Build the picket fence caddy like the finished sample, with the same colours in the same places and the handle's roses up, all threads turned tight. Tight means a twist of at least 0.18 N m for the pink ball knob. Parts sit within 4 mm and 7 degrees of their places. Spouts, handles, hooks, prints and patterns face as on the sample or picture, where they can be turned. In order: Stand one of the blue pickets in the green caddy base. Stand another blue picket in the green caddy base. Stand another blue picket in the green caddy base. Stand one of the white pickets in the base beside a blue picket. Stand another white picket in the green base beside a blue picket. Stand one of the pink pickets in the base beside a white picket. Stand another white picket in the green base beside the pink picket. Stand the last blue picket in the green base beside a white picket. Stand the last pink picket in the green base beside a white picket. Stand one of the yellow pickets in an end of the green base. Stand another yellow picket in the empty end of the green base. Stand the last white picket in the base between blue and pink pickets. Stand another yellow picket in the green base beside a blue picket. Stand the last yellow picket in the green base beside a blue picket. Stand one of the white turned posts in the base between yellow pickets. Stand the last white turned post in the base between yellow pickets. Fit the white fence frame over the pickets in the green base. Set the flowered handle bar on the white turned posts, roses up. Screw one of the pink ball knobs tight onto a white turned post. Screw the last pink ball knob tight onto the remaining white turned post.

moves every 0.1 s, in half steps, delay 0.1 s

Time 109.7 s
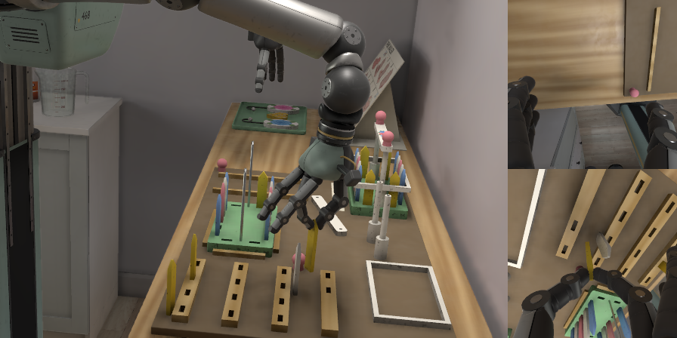C519 R532625547487599503412490453000t500489644i523589640m500506646r477587640e470527550 L514604728500600501475501403126t500576645i523426647m500426647r477426647e463518777

R468498542500464500500r500493503
R468498542502464501500
R469498540502464501500i500497502
R467500539500464500500i500496502r500499501
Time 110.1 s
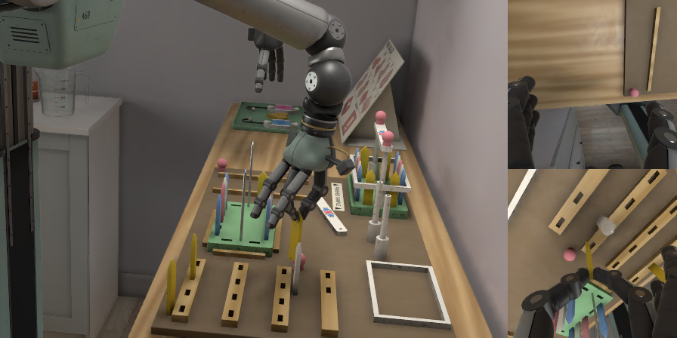C519 R526625556486599500428490432000t500489644i523585642m500506646r477579644e467522546 L514604728500600501475501403126t500576645i523426647m500426647r477426647e463517777

R469500540500464500500e496494495
R469500540500464500500
R468500542500464500500
R469498540500464500500i500498501
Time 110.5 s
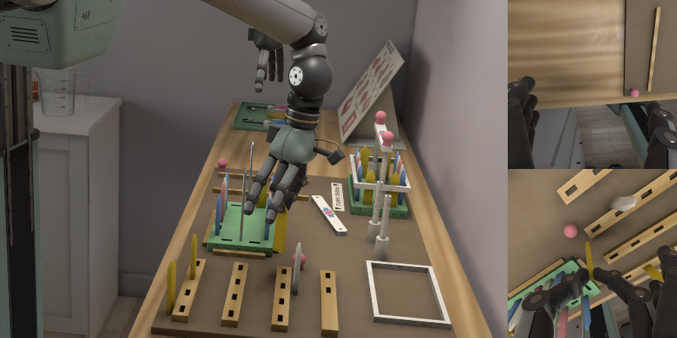C519 R519625565487599496449490415000t500489644i523581644m500506646r477578645e466519545 L514604728500600501475501403126t500576645i523426647m500426647r477426647e463517777

R469498540502464501500
R468498542502464501500
R471500541500464500500
R474500536500468500500
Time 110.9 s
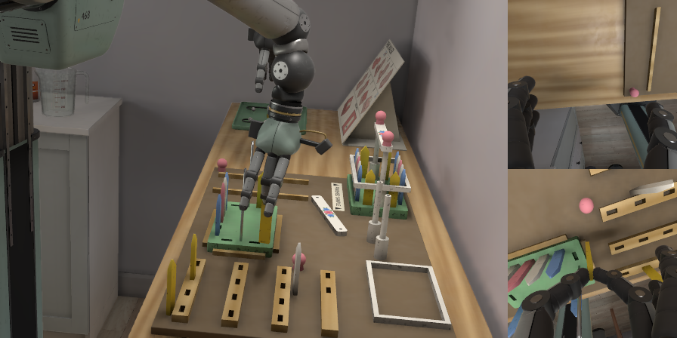C519 R513625574488599493474490404000t500489644i523579645m500506646r477578645e466516546 L514604728500600501475501403126t500576645i523426647m500426647r477426647e463517777

R477500529500474500500
R484510516500484500500
R493518505
R496514500
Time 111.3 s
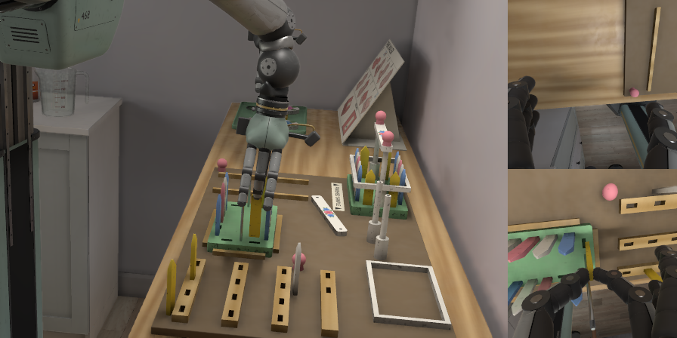C519 R509626580490599491493490401000t500489644i523579645m500506646r477578645e466515548 L514604728500600501475501403126t500576645i523426647m500426647r477426647e463517777

R498504499
hold
hold
hold
hold
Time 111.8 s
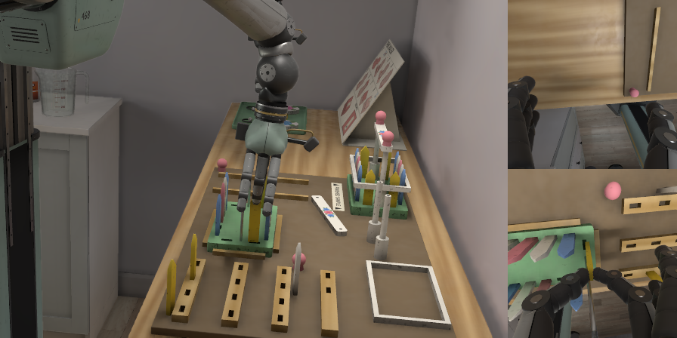C519 R508628581490599491493490401000t500489644i523579645m500506646r477578645e467516548 L514604728500600501475501403126t500576645i523426647m500426647r477426647e463517777

R499498497
R501496498
hold
R498498499
hold
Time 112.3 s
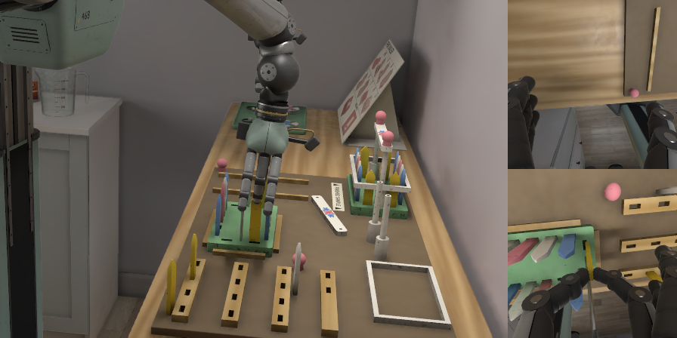C519 R509628581490599491493490401000t500489644i523579645m500506646r477578645e467516548 L514604728500600501475501403126t500576645i523426647m500426647r477426647e463517777

hold
R497500501
R500502504500498500500
R499504506
R498506504
R498508499
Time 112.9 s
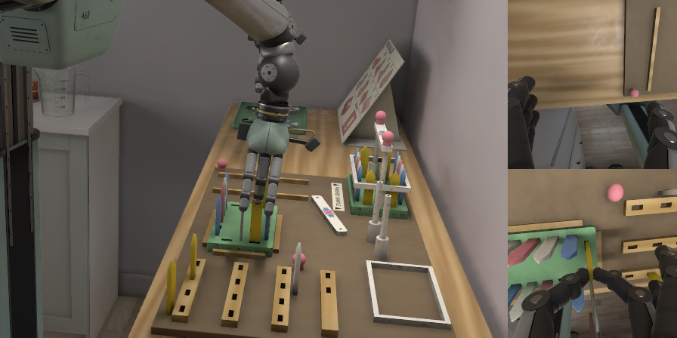C519 R509629581490599490494490401000t500489644i523579645m500506646r477578645e467516549 L514604728500600501475501403126t500576645i523426647m500426647r477426647e463517777

R496506498
R496506498
R496506498503500499500
R496506495504500497500
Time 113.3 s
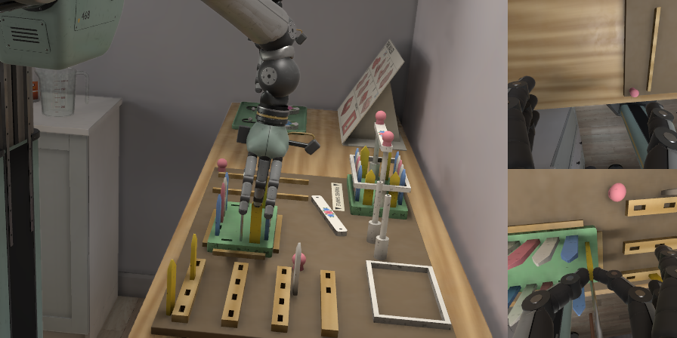C519 R509630582490599491494490401000t500489644i523579645m500506646r477578645e468518549 L514604728500600501475501403126t500576645i523426647m500426647r477426647e463517777

R496506495504500497500
R496506495
R497504496
R498504499
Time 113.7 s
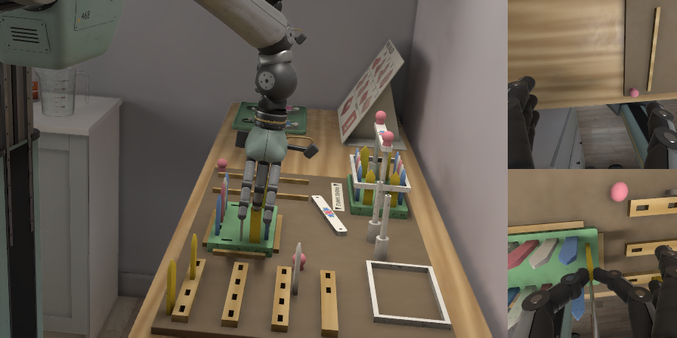C519 R509632581491599493494492401000t500489644i523579645m500506646r477578645e467519547 L514604728500600501475501403126t500576645i523426647m500426647r477426647e463517777

R498506499
hold
R496504498
hold
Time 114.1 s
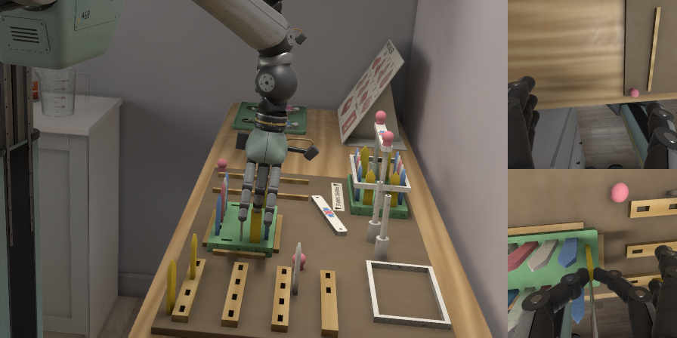C519 R509633581491599493494492401000t500489644i523579645m500507646r477578645e467519547 L514604728500600501475501403126t500576645i523426647m500426647r477426647e463517777

hold
R496502498t500511495m500484492
Rt500504499m500494498
Rt500499500m500500501
Rm500501500
R496500500t500499500
R496498500t500499500m500500499
R496482498t500497500m500502499
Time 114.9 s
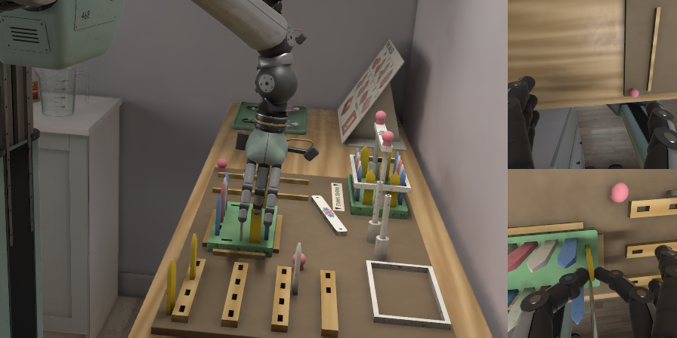C519 R509633581491599493494492401004t500487644i523579645m500509647r477578645e467519547 L514604728500600501475501403126t500576645i523426647m500426647r477426647e463517777

R496466498t500493500i500507496m500508499r500507497
R499462497500502500500t500490500i500513492m500511500r500514492
R499468493501506498500t500492501i500517489r500516491
R503480481500518496500t500496501i500513491m500505501r500513491
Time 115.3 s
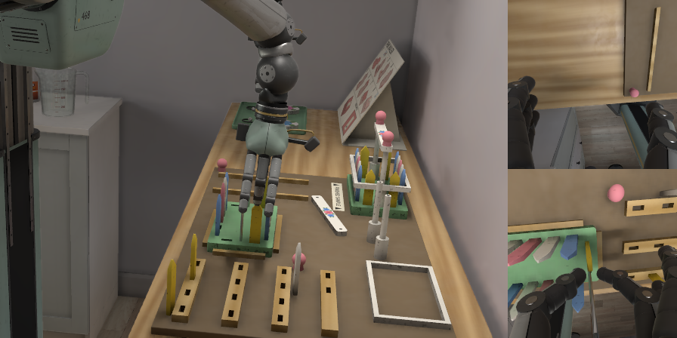C519 R509628581491599493493492401016t500482644i523584642m500515646r477584643e466516547 L514604728500600501475501403126t500576645i523426647m500426647r477426647e463517777

R509492471498528495500i500510492r500512491
R512500466498534492500i500507494r500505496
R510500465498536492500r500508493
R510498465496538491500i500504497r500504497
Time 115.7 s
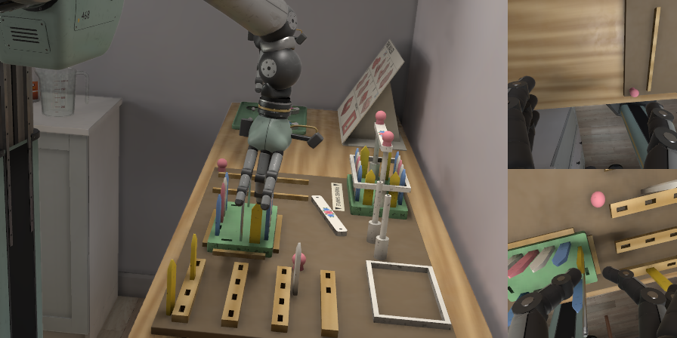C519 R511625576494600493475492404025t500478645i523599632m500520647r477597634e464516543 L514604728500600501475501403126t500576645i523426647m500426647r477426647e463517777

R513498464496538491500r500504496
R512498466495536493500i500501500
R512498466495536493500r500502498
R513500464495536493500
